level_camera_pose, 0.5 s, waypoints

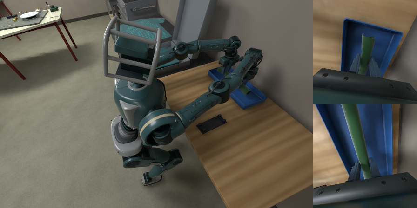R 476 644 665, 7 100 0, 93 -7 35, 25. L 424 648 807, 5 100 2, 94 -6 34, 25. Base. Camera 710, -6 76 65, 100 7 0
R619661416507600500593493535025 L606662452505600502594494534025 B500500500

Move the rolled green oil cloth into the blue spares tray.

R617669415505600500593495535000 L604670450504600501594496534000
